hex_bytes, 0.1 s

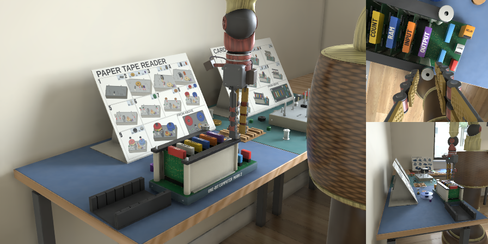R 139 390 1108, 0 100 0, 43 0 90, 30. Base. Camera 538, 0 32 95, 100 1 0

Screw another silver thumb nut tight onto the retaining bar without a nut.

8008008007FD7FD9E0D91800800800
